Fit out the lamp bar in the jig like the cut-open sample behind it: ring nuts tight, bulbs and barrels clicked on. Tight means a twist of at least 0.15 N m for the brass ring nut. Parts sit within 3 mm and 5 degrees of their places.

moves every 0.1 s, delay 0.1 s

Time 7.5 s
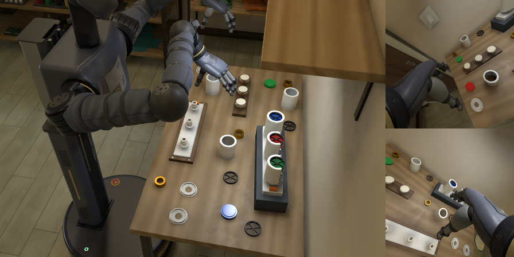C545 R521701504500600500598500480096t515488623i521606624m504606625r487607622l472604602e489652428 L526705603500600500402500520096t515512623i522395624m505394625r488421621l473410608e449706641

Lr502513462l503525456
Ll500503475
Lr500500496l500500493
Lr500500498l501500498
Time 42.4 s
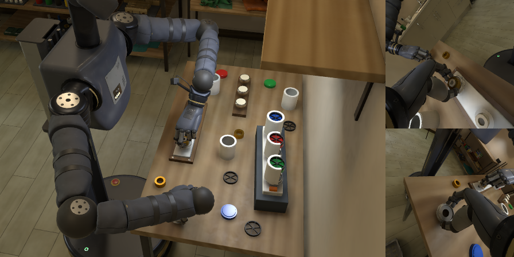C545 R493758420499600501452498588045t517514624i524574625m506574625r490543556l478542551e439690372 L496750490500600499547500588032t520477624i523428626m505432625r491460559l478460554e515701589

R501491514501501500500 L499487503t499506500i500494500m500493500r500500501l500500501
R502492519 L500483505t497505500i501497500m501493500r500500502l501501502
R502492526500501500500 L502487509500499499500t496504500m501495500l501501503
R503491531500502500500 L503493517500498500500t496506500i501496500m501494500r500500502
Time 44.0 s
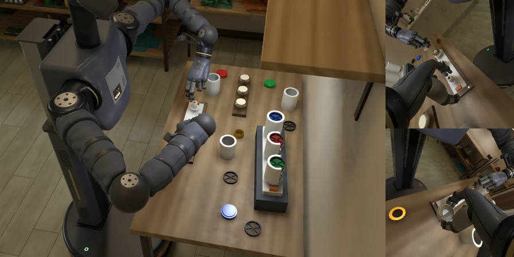C545 R497741475499600502461498592045t515514624i524574625m506574625r490543556l478542551e467685386 L505743551500600498533502594063t515492624i523414626m506414625r490460566l478461560e474689637

R503489538500503500500e525490523 L508506554501497500500
R503489538 L508507554501497500500
R504489538501502500500 L509507554500496500500
R504489537501502500500 L509507554500496500500
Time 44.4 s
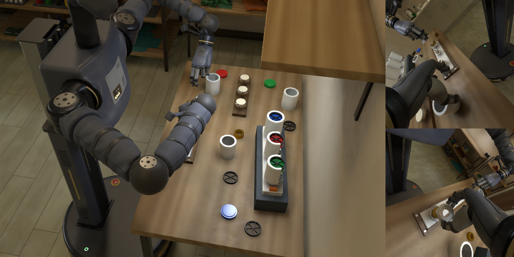C545 R498736491499600502464498593045t515514624i524574625m506574625r490543556l478542551e478681396 L508746575500600498528502596063t515492624i523414626m506414625r490460566l478461560e457684643

R503489537500502499500 L509506553500496500500
R503489536500502499500e519487529 L508506553500497501500
R502490533500502500500 L508507552501497501500
R502492527 L507506545501497500500
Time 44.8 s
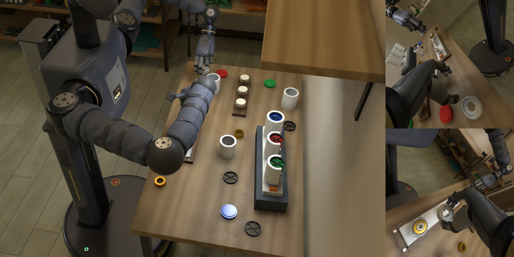C545 R500731507499600502467498594045t515514624i524574625m506574625r490543556l478542551e487678408 L511749597499600497523503597063t515492624i523414626m506414625r490460566l478461560e449681644

R502495519501501500500 L505504534501497500500
R501496511 L503502521
R500498505 L502501509
R500499501
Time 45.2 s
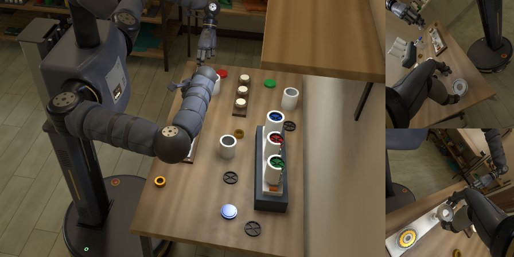C545 R500729515499600502468498595045t515514624i524574625m506574625r490543556l478542551e491676415 L513750611500600498519502598063t515492624i523414626m506414625r490460566l478461560e448680644

hold
hold
hold
R499512500 L499511499
R499525501 L499522499
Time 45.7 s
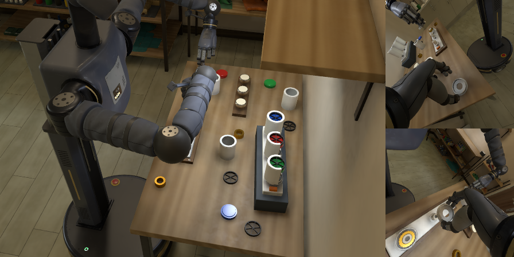C545 R500729515499600503468497595045t515514624i524574625m506574625r490543556l478542551e491676416 L513751611500600498520502598063t515492624i523414626m506414625r490460566l478461560e448680644

R499533501e502513502 L500525500
R500532501 L501522500
R500525500 L500515500
R499517499 L499508500t500495500i500503500m500504500
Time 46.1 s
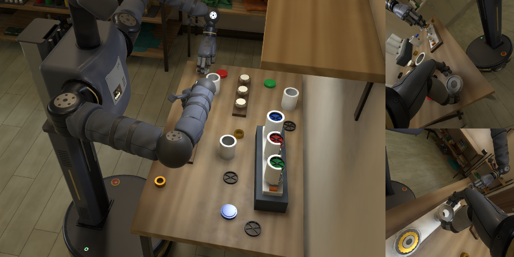C545 R500743515499600502468497595045t515514624i524574625m506574625r490543556l478542551e492681416 L513761611499600498520502598063t515492624i523414626m506414625r490460566l478461560e451682644

R500510499 L499504500t500488500i500511500m500512500
R500506500t502515498
R500504500 L500503499499500500500t500496500i500499500m500501500
R500503500 Lt500490499i500501499m500501499r500500498l500500499
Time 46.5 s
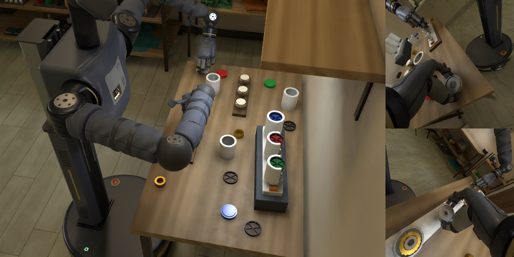C545 R500747515499600503468497595045t515514624i524574625m506574625r490543556l478542551e492685417 L513762611500600499520501598049t515488624i523423626m506424626r490460566l478461560e451682644

Lr500500497l501500497
Lt500489499m500503499
Lt500489499i500503500m500504499r500500497l501499497
Lt501488499i500504500m500505499r500500497l501500497
L499502499t501487499i500505500m500506499l500500498
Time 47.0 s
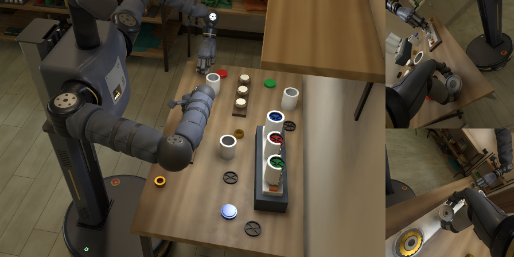C545 R500747515499600502468497595045t516514624i524574625m506574625r490543556l478542551e492685417 L513762611500600499519501598047t515485624i524423625m506423625r490460563l479461557e451682644

R501500501 L499496499t501486499r500499497l500500498
R501502501 L499490499t501484498i499505499m500507499l500499498
R500506500 L500486497t501485498i499507499m500508498r500499497
R499511499 L499486493l500499498
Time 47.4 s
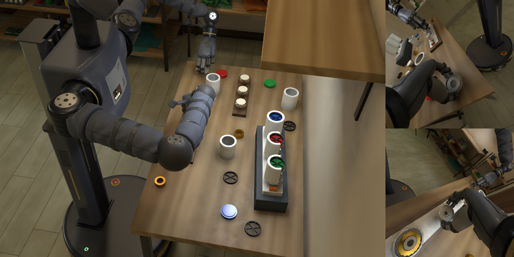C545 R500748515499600502468497595045t516514624i524574625m506574625r490543556l478542551e492685417 L513760610500600498520502598046t515483624i524422625m506423625r490459559l479460554e450682644

R500511500 L498487489500501500500
R500509500t500511499i499493499m500495499 L498488485r500499499
R500505500t500504500i500498500m500498500 L498486480500502500500r500499499l500499499
R500502500t500499500i500501500m500501500 L497483475
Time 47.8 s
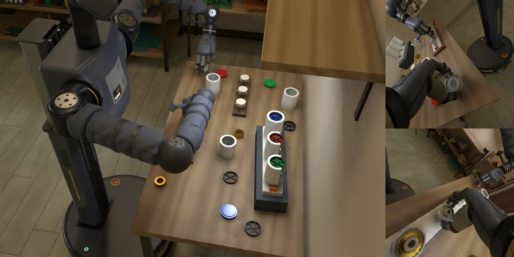C545 R500752515499600502468497595045t516514624i524574625m506574625r490543556l478542551e492688417 L513754606500600498521502598045t515483624i524423625m506423625r490459557l478459552e449681644

Rt500498500i500502500m500502500 L496481470500502500500
R500498499t500497500i500503500m500504500 L496481469500502500500r500499499
R500490498t500496500i500504500m500504500 L496482468499503500500
R499482497t500495500i500508500m500508500r500499502l500499501e499486497 L496482468
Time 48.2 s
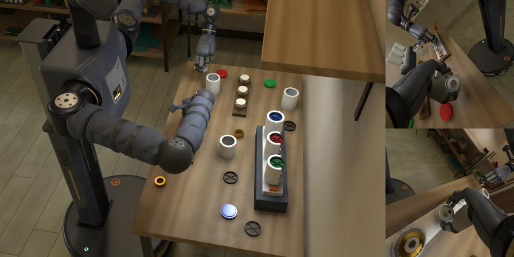C545 R500752515499600502468498595050t516511625i524576625m506576625r490543556l478542551e492688417 L511747594500600498524502597045t515483624i524423625m506423625r490458556l478458551e449681644

R496482491499499500500t500498500m500507500r500498506l501498505 L495484466500502500500
R493486484t499506500i499497500m500498500r500498510l501498508 L495486465500502500500
R489491472500498500500t499506500i499495500 L495489465500503500500
R486493461500497500500t500506500 L496490464500503500500
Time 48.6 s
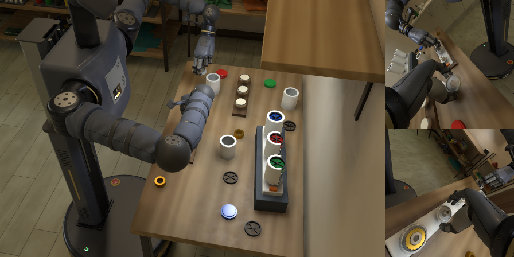C545 R498745512499600501467498594059t515509625i524583625m506583625r490541562l479539556e490683414 L509740580500600498527502596045t515483624i524423625m506423625r490458556l478458551e453682643

R482497452500496500500t500501500i500499500m500499500r500500501e471498459 L495490464500502500500
R480500449499496500500t500505500i500498500m500498500r500500499 L495490464499502500500
R479503447499495500500t500502500i500499500m500499500r501500500 L495490464499503500500
R479505447499495500500t500504500i500497500m500497500r500500499 L495491465
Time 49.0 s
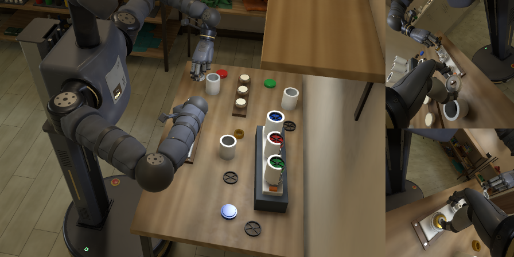C545 R492744492500600501463499593049t515514625i524578625m506578625r490540566l479539559e479683397 L508736565500600498530502595045t515483624i524423625m506423625r490458556l478458551e462685641

R480506447499496500500t500500499i501500500m500501500r500500501e455503464 L495491465500502500500e528504490
R480507448499496501500t500500499i500501500m500501500e454501469 L496491465500502500500e529501488
R480507449499496501500t500499500i500501500e453502473 L496491468500502500500
R481506451499496500500e453501477 L496493473499502500500
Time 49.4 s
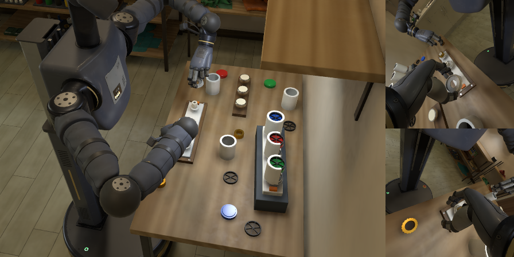C545 R483746470500600501457499590045t515517624i524577625m506577625r490540566l479539559e460685381 L506732549500600498534502594045t515483624i524423625m506423625r490458556l478458551e474687637

R484505461499496500500 L497494480499502500500
R489503473r500500499 L498496486
R495502487 L499498493
R499501496
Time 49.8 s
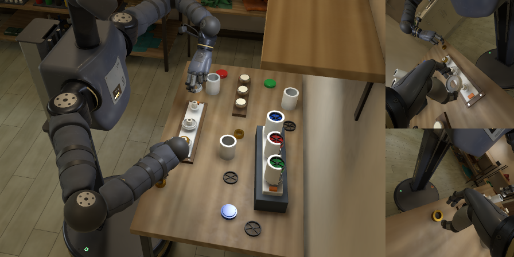C545 R476748453500600500452500588047t515516624i524577625m506578625r490540566l479539559e443685373 L505729540499600498536502593045t515483624i524423625m506423625r490458556l478458551e482688633

hold
hold
R501512500 L501512499
R501523500500499500500 L501525498
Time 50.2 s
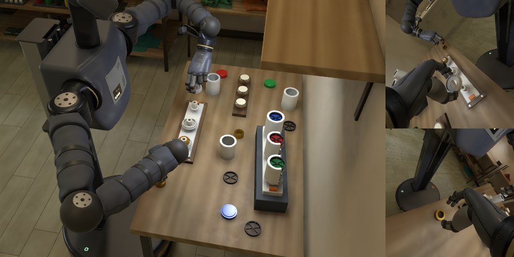C545 R476748452500600500452500588047t515516624i524577625m506578625r490540566l479539559e442685373 L505729540499600498536503593045t515483624i524423625m506423625r490458556l478458551e482688632

R501525500 L501532499
R501520500 L501532500
R499513501 L500525500
R499507500t500504500i500496500m500496500 L499517500
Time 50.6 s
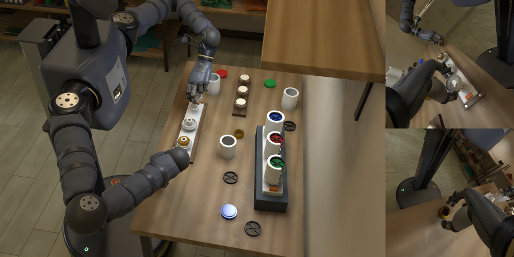C545 R477758452500600500452500588047t515516624i524577625m506578625r490540566l479539559e444689374 L505741539499600498536503593045t515483624i524423625m506423625r490458556l478458551e482692632

R500503500t500512500i500488500m500488500 L500510500
R500502500t500512500m500488500 L500506500
Rt500504499i500498499m500498499 L500504500
Rt501508498i499498499m500499499r500500498l500500498 Lt502485498i498508499
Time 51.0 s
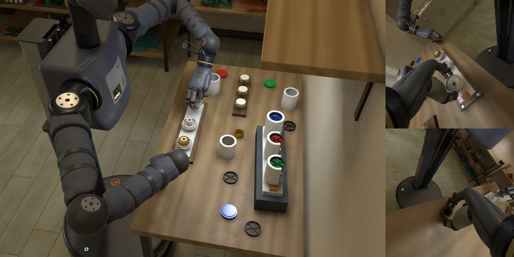C545 R476760452500600500452500587032t515523625i524569626m506569626r490540566l479539559e444690374 L505747539499600498536503593045t515483624i524423625m506423625r490458556l478458551e482693632

Rt501514497i499496499m500497498r500500497
Rt501513497i499494499m500495498l501500497
Rt501513497i499492498m500493498r500500497 L500500500
Ri499491498m500492498r500500497l501501498
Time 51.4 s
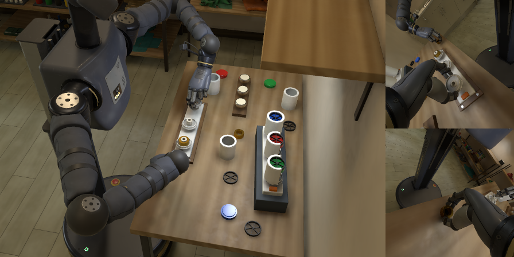C545 R476760452500600500452500587030t515525624i524570625m506570625r490540563l479539557e444690374 L505747539499600497536503593045t516484624i523423625m506424625r490458556l478458551e482693632

R500498500l500500498
R500492500t501513497m500493498r500500497l500500498 L500501499
R501486501500501500500 L500502499
R502486504500504500500t501514497r500501497l500501498e500493500 L500506500
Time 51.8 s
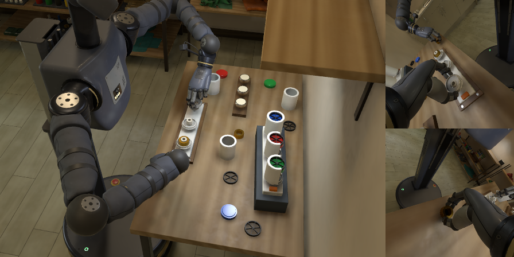C545 R476759452500600500452500588030t515525624i524569625m506569625r490540560l479540554e444690374 L505748539499600497536503593045t516484624i523423625m506424625r490458556l478458551e482694632

R504488508500506500500e502493500 L499510500
R507490512500509500500e506494502 L499511500
R510491515500511500500r500501498l500501498 L500509500t500489499i499506500m500506499
R512491518500513500500 L501505500t500496500i500502500m500502500
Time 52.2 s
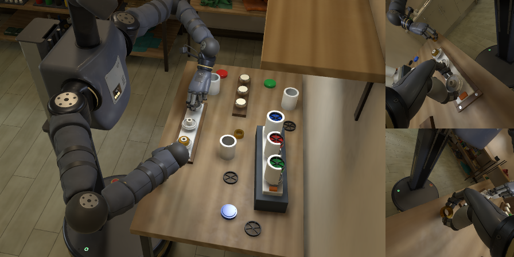C545 R478753455500600500459500591030t515524624i524569625m506569625r490541558l479541553e445687374 L505751539499600498536503593045t516484624i523423625m506424625r490458556l478458551e483694631

R513490520500514500500 L500502500t500501500i500499500m500499500
R513490521500515500500r499501499 Lt500502500i500498500m500497500
R513490521500515500500 L500498500t500503500i500497500m500496500
R513491521501514500500 L501491501t500504500i500496500m500495500
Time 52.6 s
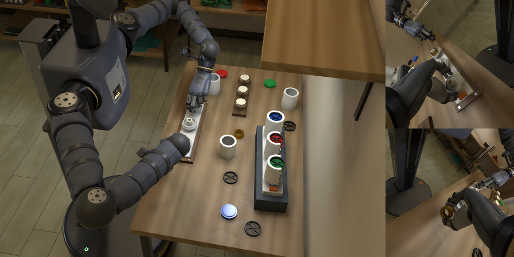C545 R484750463500600499479500598030t515524624i524569625m506569625r490542556l478542551e450686376 L505752539499600498536503593049t516485625i523421625m506422625r490458556l478458551e483695631

R513491521501514499500 L502483502500498500500t500506500i500495500m500494500r500500503l501502502
R512490521500515499500 L506482505500496500500r500501504l501503503
R511490522500515500500e518488510 L510486509500493500500t499499500i500501500m500501500r500502507l501502505
R511491522500514500500 L517489515500489500500r500500504
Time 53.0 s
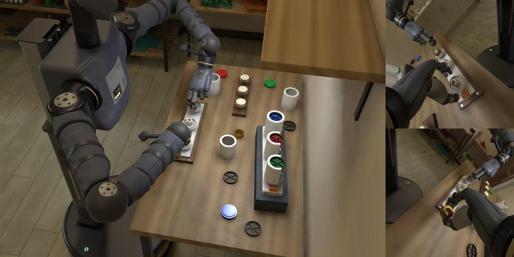C545 R489746472500600500500500600030t515524624i524569625m506569625r490542556l478542551e456683379 L506747540500600498534502594060t516491625i523416626m506416625r490458558l479460553e482693632

R512491522500514500500 L524490520501486500500r500500504
R511492522500515500500 L529491524501484500500r500500502l500500502
R511493522500515500500 L531492526500483500500
R510494523500515500500 L532494527500482500500r500500502l500500502
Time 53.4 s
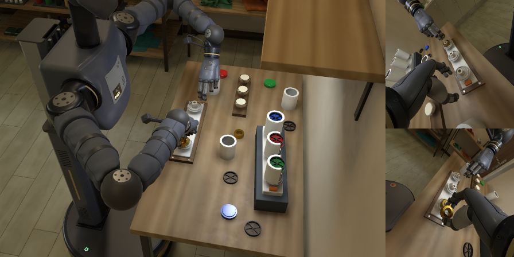C545 R494742482500600500521500598030t515524624i524569625m506569625r490542556l478542551e465679384 L516743548500600498515502599055t515488625i523418626m506418625r490459564l479461557e476690636

R509494523500515500500 L531495527500482500500r500500502
R508494524500515500500e522493520 L532497527500482499500l500500502
R507493524500515499500 L532498527500482499500r500501501
R506494524500514499500 L531500527500483500500
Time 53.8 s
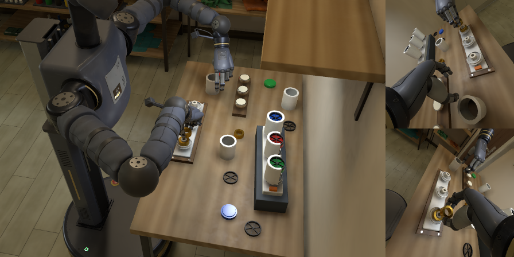C545 R498739492499600499542501591030t515524624i524569625m506569625r490542556l478542551e474676392 L529740559500600498488502599055t515488625i523418626m506418625r490459566l478461559e471688638

R505494524500514500500 L531501527500483500500
R504494525500515500500 L532502526501482500500
R503494525501515500500 L532503526501482500500
R502494525501515500500 L532502526500482499500
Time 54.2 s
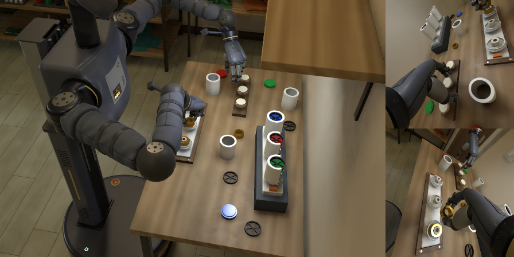C545 R500737502500600499560501580030t515524624i524569625m506569625r490542556l478542551e483676403 L543741571500600498463502593055t515488625i523418626m506418625r490460566l478461560e470688638

R500494524500514500500e519496534 L530502526500483499500
R499494521500512500500e515492530 L525501521501486500500
R498496516500509499500e511495524 L518501516501490500500e504498499
R499498508500506499500 L510500508500495499500
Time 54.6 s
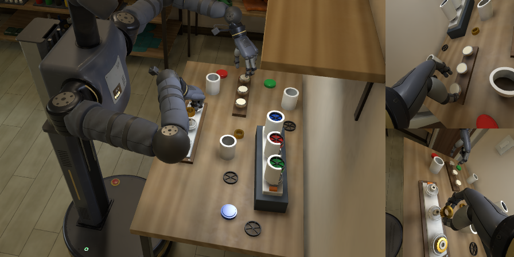C545 R500734513500600500575500566030t515524624i524569625m506569625r490542556l478542551e491674416 L555742582501600499441502581055t515488625i523418626m506418625r490460566l478461560e472689638

R499499502500502500500 L503499502500498499500
hold
hold
R499510499 L499512499
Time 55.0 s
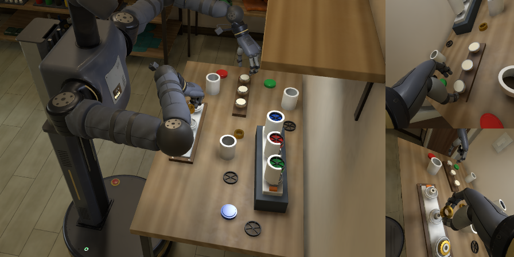C545 R500734515500600500578500562030t515524624i524569625m506569625r490542556l478542551e493674420 L558742584501600499437502578055t515488625i523418626m506418625r490460566l478461560e472688638

R498520499 L499523499
R498523499 L499525499
R500520499 L500520499
R500516499 L499514500
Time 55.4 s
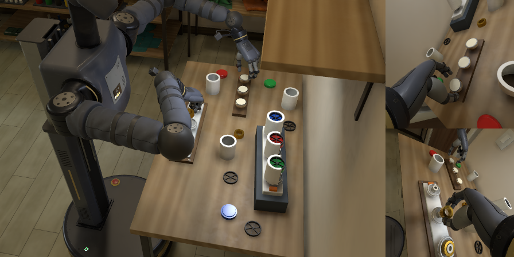C545 R499740514500600500578500562030t515524624i524569625m506569625r490542556l478542551e493679420 L558749584501600499437502578055t515488625i523418626m506419625r490460566l478461560e473689637

R499513500 L500507500t500496500i500504500m500504500
R499511500 L500503500t500488500i500512500m500512500
R499510500
R500508500 Lt500498500i500501500m500501500
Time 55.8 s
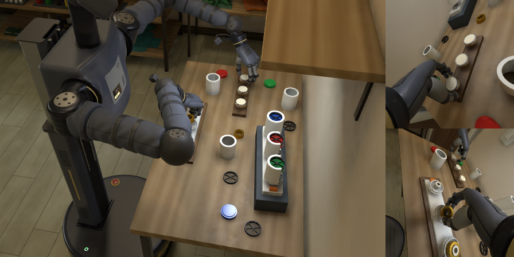C545 R499747514500600500578500562030t515525624i524569625m506569625r490542556l478542551e493684420 L558753584501600499438502578046t515484625i523423626m506423626r490460566l478461560e473690637

R500506500500504500500 L499500500t501494499i500501499m500501499r500500498l501500499
R499503500500523500500e507508520 Lt501488498i500504499m500504498r500500497l501500497
R499501499500544500500e513512539 Lt501486497i500507499m500506498e500500500
R500501500500555500500 Lt501488497m500506498r500500497l501500497
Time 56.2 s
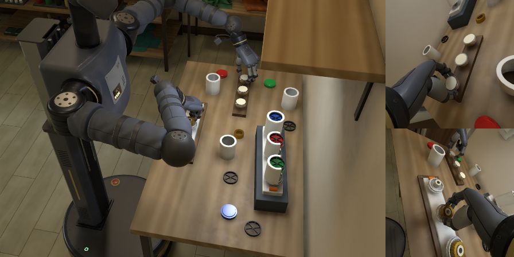C545 R500749514500600500586500551030t515525624i524569625m506570625r490542556l478542551e495686423 L557753584501600499438502578040t515480625i524425625m506426625r490460565l479461559e473689637

R500500500499553500500 L500500500t501486497i499509498m500509498r500500497l501500497
R499500499499534499500e505513534
R499500499499513499500 Lr500500497l500500498
Li499508499l500500498
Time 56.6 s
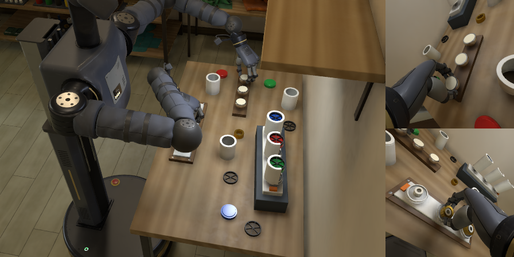C545 R500749515500600500599500487030t515525624i524569625m506569625r490542556l478542551e498694441 L558754584501600499438502578038t515480624i524427625m506427625r491460561l480461555e473690637

Lm500507498r499500497
hold
Lr500499498l500499499
R500500500500497499500t501507498i499496499m500497499
